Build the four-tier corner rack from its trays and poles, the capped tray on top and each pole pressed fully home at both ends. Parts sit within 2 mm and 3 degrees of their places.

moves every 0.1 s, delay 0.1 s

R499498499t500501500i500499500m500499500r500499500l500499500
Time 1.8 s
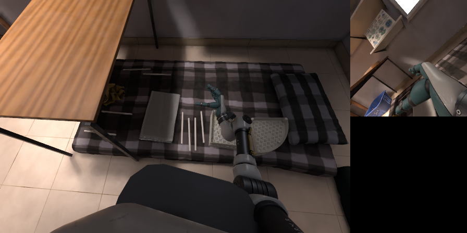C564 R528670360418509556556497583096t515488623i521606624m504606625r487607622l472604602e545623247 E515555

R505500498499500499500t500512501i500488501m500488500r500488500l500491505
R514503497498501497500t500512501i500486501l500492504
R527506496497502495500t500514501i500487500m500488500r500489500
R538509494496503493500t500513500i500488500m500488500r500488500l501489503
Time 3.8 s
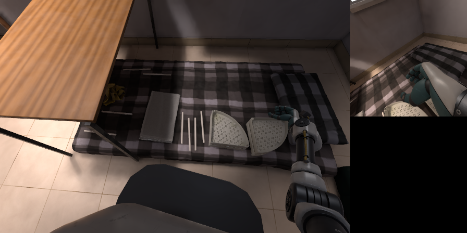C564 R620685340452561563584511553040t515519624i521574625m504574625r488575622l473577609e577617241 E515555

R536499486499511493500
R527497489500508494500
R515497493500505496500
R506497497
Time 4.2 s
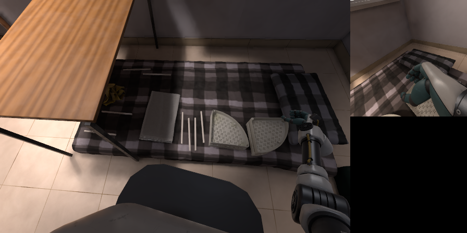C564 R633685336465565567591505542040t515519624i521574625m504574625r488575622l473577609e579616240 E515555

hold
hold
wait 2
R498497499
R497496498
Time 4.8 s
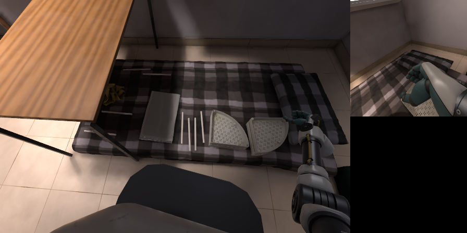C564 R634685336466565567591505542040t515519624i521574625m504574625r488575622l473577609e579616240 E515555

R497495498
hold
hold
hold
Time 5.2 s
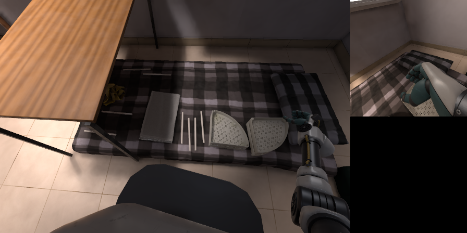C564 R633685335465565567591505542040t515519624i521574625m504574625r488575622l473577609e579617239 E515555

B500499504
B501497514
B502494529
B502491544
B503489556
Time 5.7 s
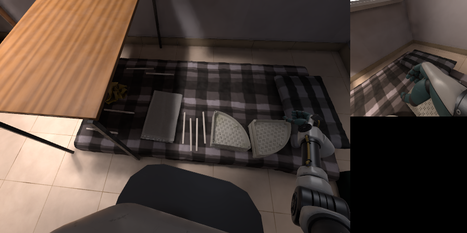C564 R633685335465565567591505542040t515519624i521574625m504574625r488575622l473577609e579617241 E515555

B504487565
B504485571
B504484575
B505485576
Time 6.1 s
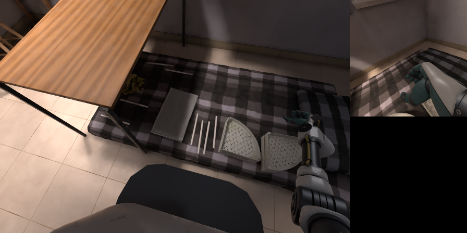C564 R633685335465565567591505542040t515519624i521574625m504574625r488575622l473577609e579617241 E515555

B505486573
B504487567
B503488559
B502490547
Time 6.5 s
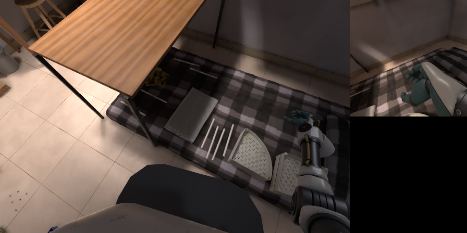C564 R633685335465565567591505542040t515519624i521574625m504574625r488575622l473577609e578617240 E515555

B502493535
B501496520
hold
hold
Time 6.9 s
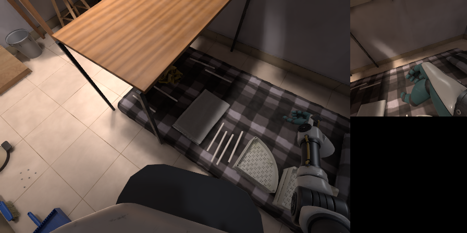C564 R633685335465565567591505542040t515519624i521574625m504574625r488575622l473577609e578617239 E515555

hold
hold
hold
hold
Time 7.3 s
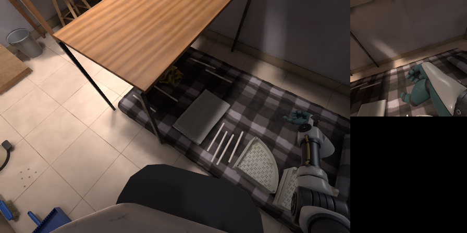C564 R633685335465565567591505542040t515519624i521574625m504574625r488575622l473577609e579617239 E515555

R499501499e501503501
R498507498e501509500
R498514498e500517498
R499519498499500500500e501524497
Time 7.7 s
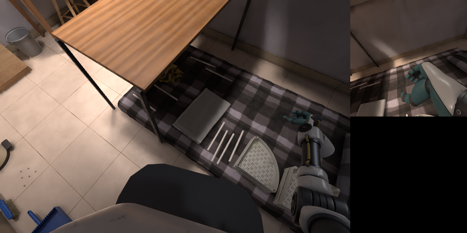C565 R632685334465565567591505542040t515519624i521574625m504574625r488575622l473577609e578617237 E515555

R499524498e501528498
R499527499e502528500
R499523500e502528499
R499520500e502529496
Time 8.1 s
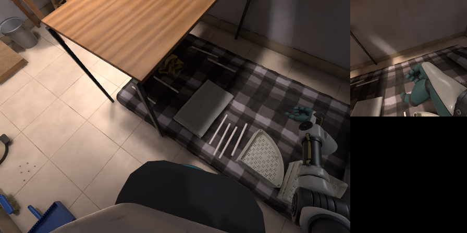C567 R631686328465566566591506542040t515519624i521574625m504574625r488575622l473577609e577617231 E515555

R499519499500500500500e502530494
R499522498e502530496
R499520499e502529496
R499519500e502528496
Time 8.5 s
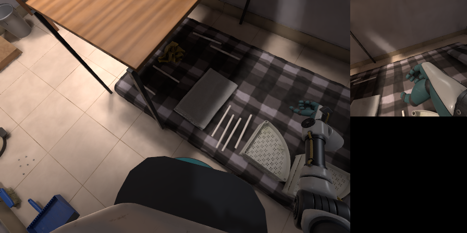C571 R629683322465566566590506542040t515519624i521574625m504574625r488575622l473577609e576617223 E515555

R499518500e502529495
R499519499e503529495
R499519499500500500500e503529495
R499518500e503528496
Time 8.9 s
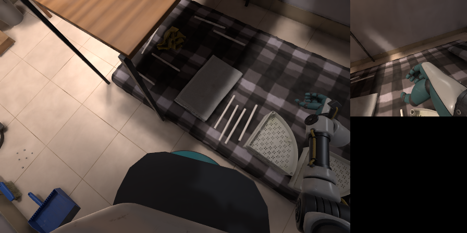C574 R626679316464566566590506543040t515519624i521574625m504574625r488575622l473577609e575616214 E515555

R499519500e503528496
R499518500e504528496
R499518500e504528496
R499516501e504527496
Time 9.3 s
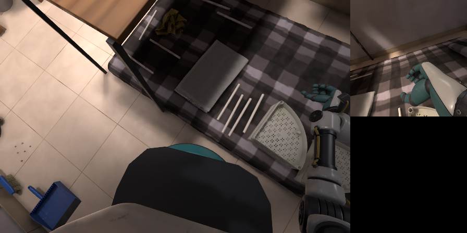C577 R624674310464566565590506544040t515519624i521574625m504574625r488575622l473577609e575614205 E515555

R500516501e505526496
R500514501501500500500e506527495
R500509501e507526493
R499503501501500500500e505518495
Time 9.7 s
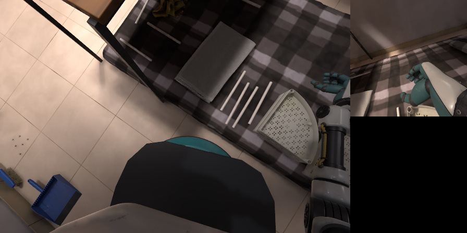C580 R622666305463566565589506544040t515519624i521574625m504574625r488575622l473577609e576610196 E515555

R500497502
R500494501501500499500
hold
R498502498500500500500
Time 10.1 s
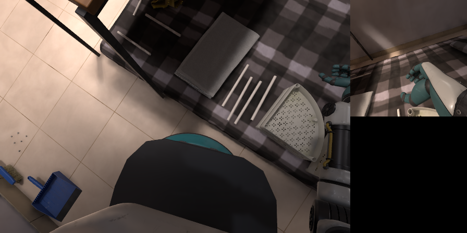C580 R622662304464566566589505545040t515519624i521574625m504574625r488575622l473577609e576609194 E515555

hold
E498499
E483496
E456491
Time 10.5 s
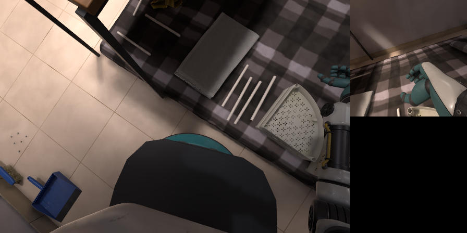C580 R621663306463565566589505546040t515519624i521574625m504574625r488575622l473577609e577609195 E514555

E422485
E390478
E365473
E350470
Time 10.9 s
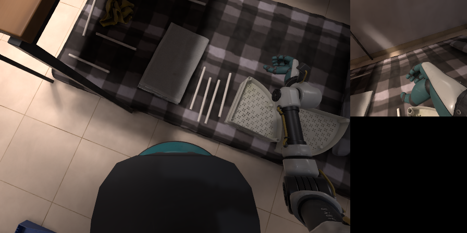C579 R588664340443565549568505573040t515519624i521574625m504574625r488575622l473577609e583610222 E492550

E346469
E354470
E374474
E403480
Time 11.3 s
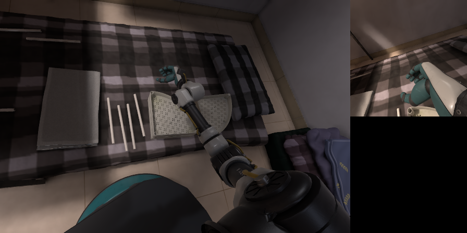C559 R514668369425565511518505598040t515519624i521574625m504574625r488575622l473577609e574615266 E456543

E438488
hold
hold
hold
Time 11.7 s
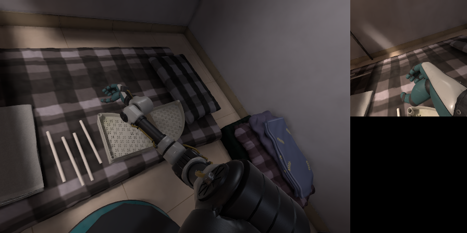C551 R485671368425565495497505600040t515519624i521574625m504574625r488575622l473577609e565618281 E444541

hold
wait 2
R506502501499501497500
R513506502499502493500
R519508504499504489500
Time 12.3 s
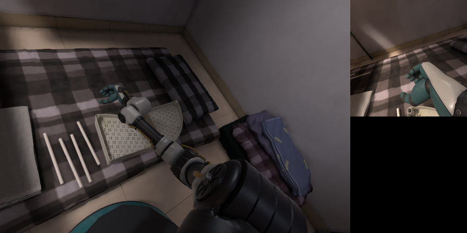C551 R486672368426567494498506600040t515519624i521574625m504574625r488575622l473577609e566617281 E444540

R522508506498506487500
R522505508499509486500
R520501510500511485500
R517497510501513486500
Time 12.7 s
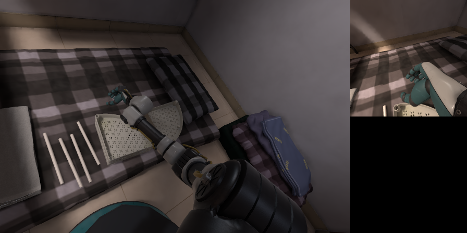C551 R495676371440580499509507599040t515519624i521574625m504574625r488575622l473577609e566617281 E444540

R516494509501514487500
R516495507502515488500
R517495507503515489500
R521499505503515489500
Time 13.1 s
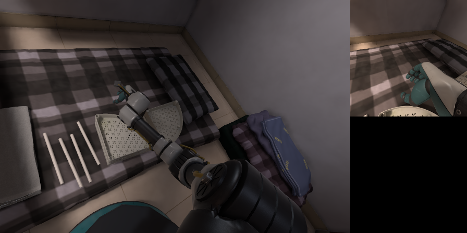C551 R503675376456589511530502595040t515519624i521574625m504574625r488575622l473577609e562618281 E444540

R524502503502515488500
R527506500502514488500
R530507498502514488500
R535511496501514487500
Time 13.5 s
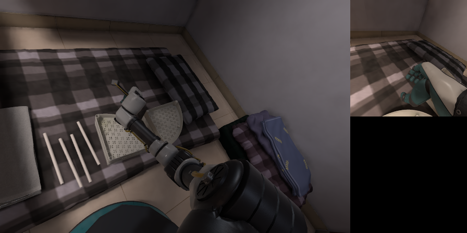C551 R514677377475595521549493587040t515519624i521574625m504574625r488575622l473577609e560620279 E444540

R537512495501513486500
R540513492501512485500
R542513490500512485500
R541513489500511486500
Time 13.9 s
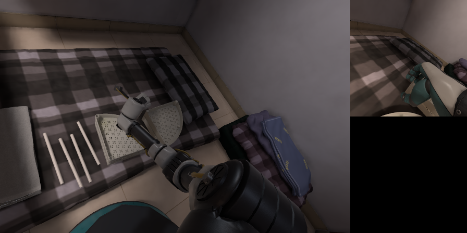C551 R531683375499597525561481577040t515519624i521574625m504574625r488575622l473577609e559620278 E444540

R538511489500509487500
R531508490500506489500
R523505493500504491500
R512502496
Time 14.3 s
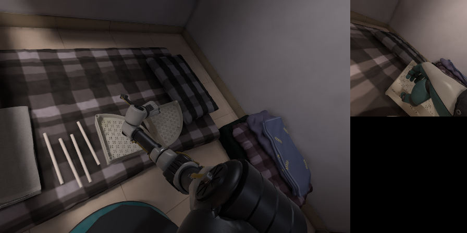C551 R546688370518596523565471570040t515519624i521574625m504574625r488575622l473577609e560621277 E444540

R504499498500501498500
R501498499500501500500
hold
R500499500
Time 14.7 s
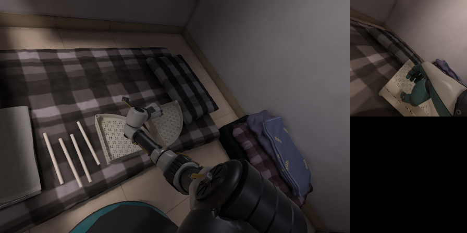C551 R548688370521595523566469569040t515519624i521574625m504574625r488575622l473577609e560621277 E444540

R500506502
R500515503
R501522503
R500523503
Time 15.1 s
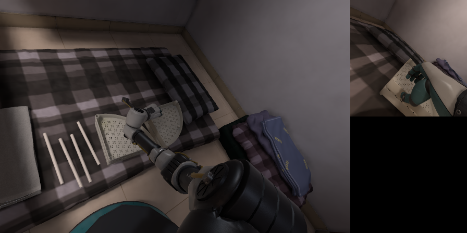C551 R548693371521595523566469569040t515519624i521574625m504574625r488575622l473577609e555621278 E444540

R500521502
R500519501
R501517500
R500514499
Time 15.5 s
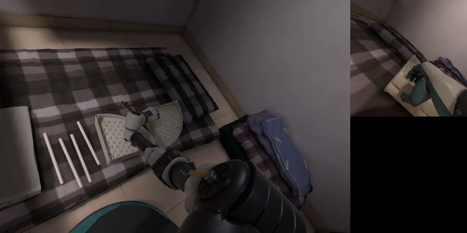C551 R548703372521595523566469568040t515519624i521574625m504574625r488575622l473577609e547621282 E444540

R500508499
hold
hold
hold
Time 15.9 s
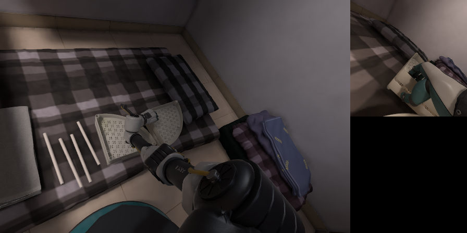C551 R548706372521595523566469569040t515519624i521574625m504574625r488575622l473577609e544620283 E444540

hold
hold
hold
R500497500
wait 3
Rt500505500i500496500m500495500r500495500l500494500
hold
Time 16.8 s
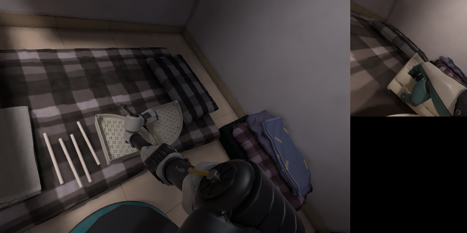C551 R548706372521595523566469569040t515519624i521574625m504574625r488574622l473576609e544620283 E444540

Ri500496500m500495500r500494500l500495500
Rt500504500i500496500m500495500r500494500l500495500
Ri500496500m500495500r500494500l500495500
Rt500504500i500496500m500495500r500494500l500495500
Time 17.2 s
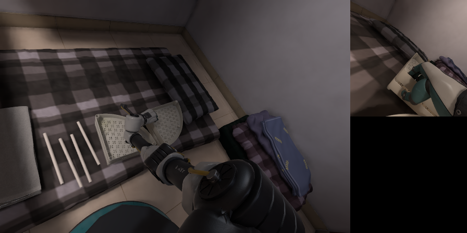C551 R548706372521595523566469569027t515525624i521568625m504567625r488566622l473569609e544620283 E444540

Rt500504500i500496500m500495500r500494500l500496500
Rt500504500i500496500m500495500r500494500l500496500
Rt500504500i500496500m500495500r500494500l500496500
Rt500504500i500495500m500495500r500494500l500496500
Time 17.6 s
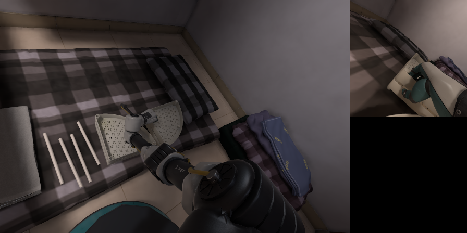C551 R548706372521595523566469569017t515530624i521563625m504560625r488559622l473563609e544620283 E444540

Rt499504500i500495500m500495500r500494500l500496500
Rt499504500i500495500m500495500r500495500l500496500
Rt500504500i500495500m500495500l500496500
Rt500505500i500495500m500495500l500496500
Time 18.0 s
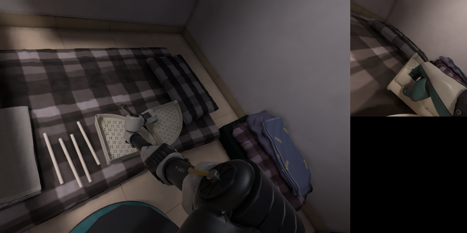C551 R548706372521595523566469569006t515535624i521558626m504554626r487552622l472558609e544620283 E444540

Rt500505500i500494500m500497500l500496500
Rt500505500i500495500
Rt501512496i499493497m500496498r500496500l500495500
Rt503525488i499486493m500493496
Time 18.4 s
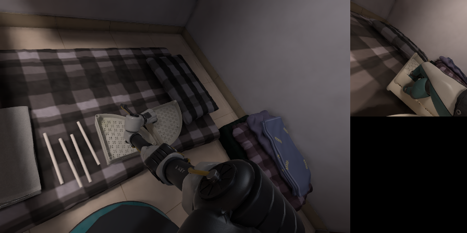C551 R548706372521595523566469568001t515537625i521554627m504551626r487551622l472553609e544620283 E444540

Rt505535480i499481489m501491494
Rt504533482i498482491r501494497
Ri499480490m501489494r502493496l501498499
hold
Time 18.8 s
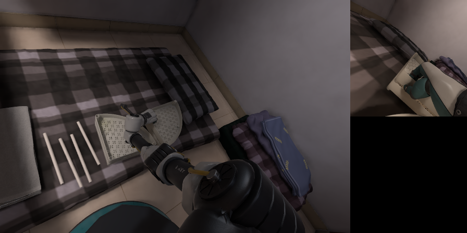C551 R548706372521595523566469569000t516541623i523554625m505551625r487548622l472550609e544620283 E444540

Rl501499500
R501496499
R501489500i499479490r500497498
R501481500
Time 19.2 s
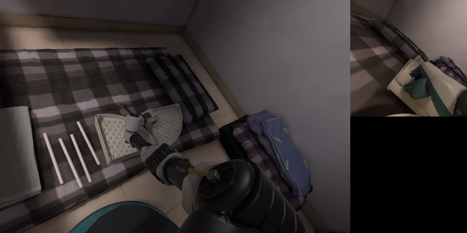C551 R548706372521595523566469569000t516541623i520554625m502549624r488546621l473549609e546620283 E444540

R500476500
R500475499
R500476499t501531484i498478490
R500479499
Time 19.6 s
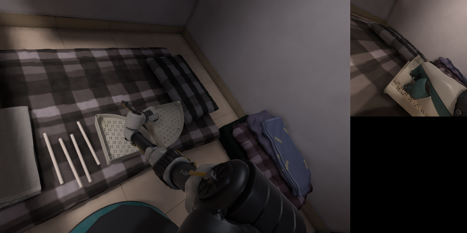C551 R548697372520595523566469568000t517541623i521554626m502549625r487547621l473549609e554621279 E444540

R500486499
hold
hold
hold
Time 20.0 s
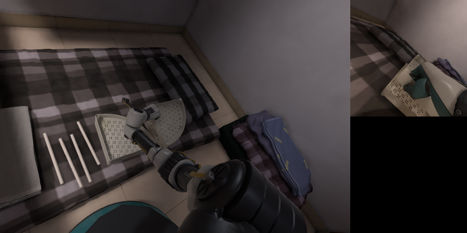C551 R548694372521595523566469569000t516541623i521554626m502549625r487547621l473549609e556621279 E444540

R500498500500500499500
Rt503531484i498478489m503490495r501497499
hold
R500497499
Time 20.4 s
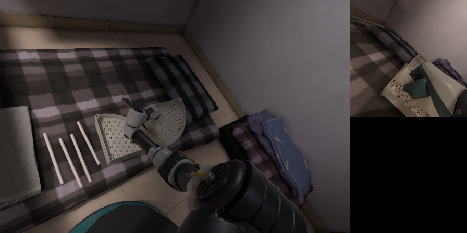C551 R548694372521595522566469569000t517541623i521554626m502549625r488547621l473549609e555621279 E444540

Rt502531483m503490494
hold
Rt501532483
hold
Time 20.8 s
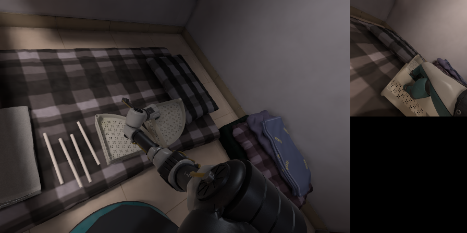C551 R548694372521595522566469569000t517540623i521553626m505549625r488546621l473549609e555621279 E444540

hold
hold
hold
R493490502501499498500
R485482506502498497500
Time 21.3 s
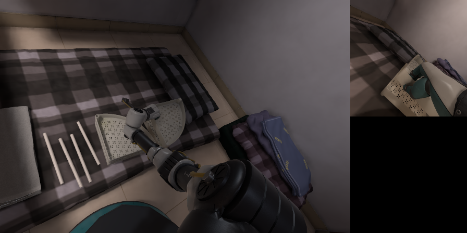C551 R547693372522595523565469569000t517540623i521553626m506549625r488546621l473549609e555621279 E444540

R475472509503498496500
R470466510503498494500
R466459511503498493500
R466456511503498493500
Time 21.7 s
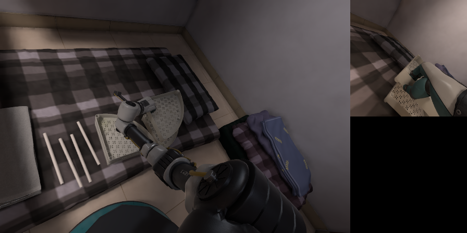C551 R536680377527592527561462569000t517540624i521553626m506549625r488546621l473549609e549621281 E444540

R467453510503499494500
R467451509503500494500
R469450507503502494500
R470449507502503494500
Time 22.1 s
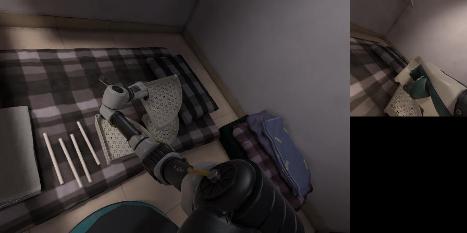C551 R523661381535589531558454568000t517540623i521553626m506549625r488546621l473549609e539619284 E444540

R471449505501503495500
R472449504499503495500
R472449503498504496500
R472448502498505497500
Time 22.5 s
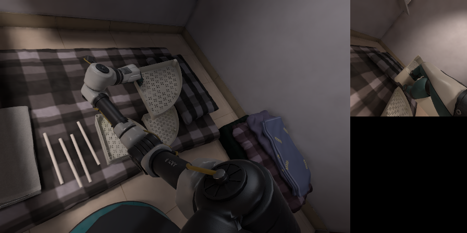C551 R511641383541587528558451565000t517540623i521553626m506549625r488546621l473549609e527615290 E444540

R472448501497504498500
R472448501496504499500
R471448500494503500500
R471448500494502501500
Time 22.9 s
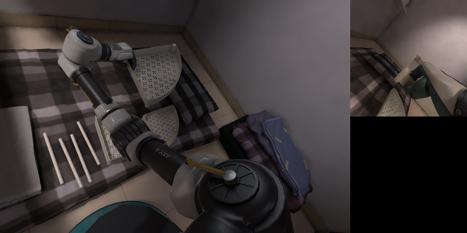C551 R500620384544588520561455565000t517540623i521553626m506549625r488546621l473549609e512606296 E444540

R472449500494501502500
R471450500494499502500
R470448501494498503500
R470449501494496504500
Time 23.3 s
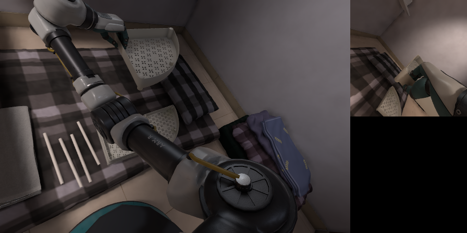C551 R487600384540591512562463569000t517540623i521553626m506549625r488546621l473549609e499592302 E444540

R472449502495495505500
R472450502497494505500
R471448502498493506500
R472449502499491506500
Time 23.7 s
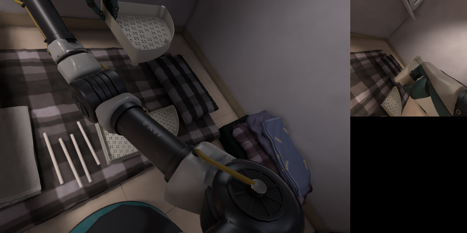C551 R475580386532594510559472576000t517540623i521553626m506549625r488546622l473549609e490575305 E444540

R473449503501490506500
R472450503503490507500
R473449503504490507500
R473448502505489507500
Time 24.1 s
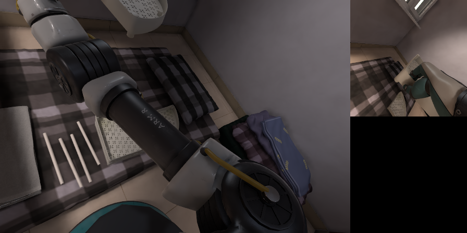C551 R463560388520597516551475583000t517541623i521553626m506549625r488546622l473549609e484560305 E444540

R474448501507489508500
R475449501508489508500
R477452500508490508500
R479455499509491507500
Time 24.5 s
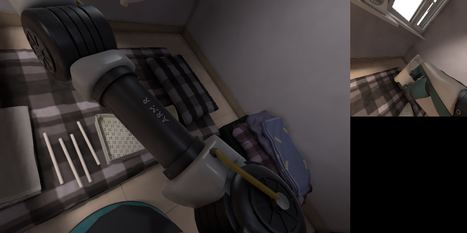C551 R452540390506596528540472587000t517541623i521553626m506549625r488546622l473549609e480547304 E444540

R484464498508493506500
R489474498506495504500
R495485499503497502500
R499493498
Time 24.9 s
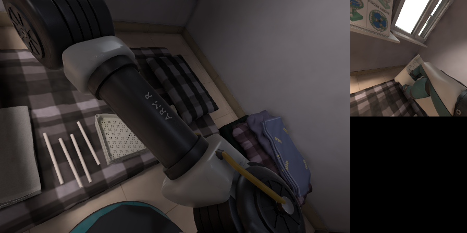C551 R446530390498593535536468588000t517541623i521553626m506549625r488546621l473549609e479542303 E444540

hold
R501498498501500500500
hold
hold
